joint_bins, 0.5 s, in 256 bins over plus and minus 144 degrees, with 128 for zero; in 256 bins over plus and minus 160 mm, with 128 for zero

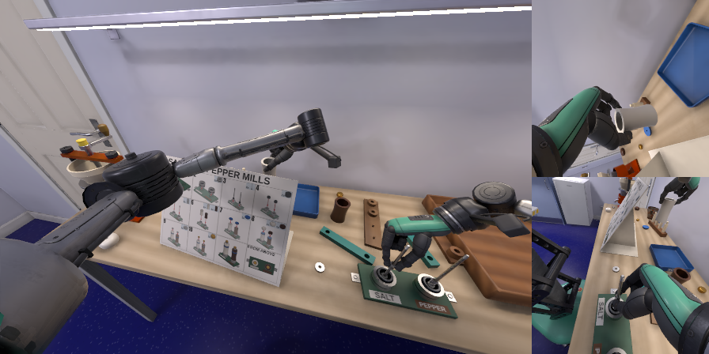R joints 90 69 -101 99 133 -67 -45, 388 -215 98, -45 15 -88, 34 94 -1, 0, tips 14 35 124, 16 56 126, 7 45 62, -10 43 56, -22 42 51. L joints 84 18 -75 85 25 -109 37, 583 118 209, -1 64 -77, -100 -2 0, 28, tips 16 -17 124, 15 -74 125, 6 -45 62, -10 -43 56, -22 -42 51. Torso joints 291. Base. Camera 122 20 510, 78 19 -60, 22 -98 -2

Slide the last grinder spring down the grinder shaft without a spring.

126 127 126 126 128 130 125 0 129 128 128 128 128 128 128 128 128 128 128 128 128 128 128 128 128 128 128 128 128 128 33 128 128 128 128 128 128 128 128 128 128 128 128 128 128 128 127 128 128 128
